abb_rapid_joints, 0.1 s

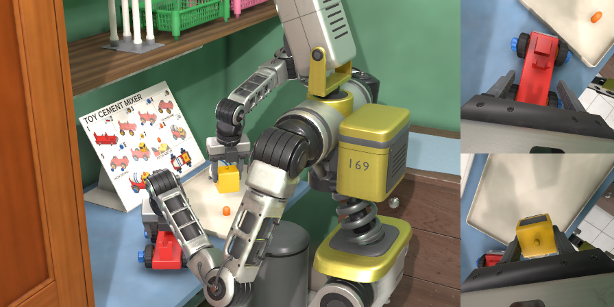R joints 94 33 -106 119 -103 85 133, 383 -123 125, 15 -16 -98, -72 -69 0, 57. L joints 9 22 -13 121 -136 96 -29, 398 139 73, 26 -43 -87, -86 -50 -1, 86. Torso joints 392. Base. Camera -505 1361 913, 47 -79 -38, -86 -50 -1
T_ROB_R: MoveAbsJ [94.2,32.8,-106.2,118.6,-103.0,84.7,133.5], vmax, fine, tool0;
T_ROB_R: g_MoveTo 57.1;
T_ROB_L: MoveAbsJ [9.0,21.8,-12.5,121.1,-136.1,96.3,-28.9], vmax, fine, tool0;
T_ROB_L: g_MoveTo 85.7;
Set_torso [391.9];
Set_base [0.0,0.0,0.0];

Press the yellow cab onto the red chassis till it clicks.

T_ROB_R: MoveAbsJ [93.3,21.9,-103.6,111.1,-100.0,86.9,139.3], vmax, fine, tool0;
T_ROB_R: g_MoveTo 47.1;
T_ROB_L: MoveAbsJ [4.6,28.2,-6.6,128.5,-129.5,96.8,-25.5], vmax, fine, tool0;
Set_torso [392.9];
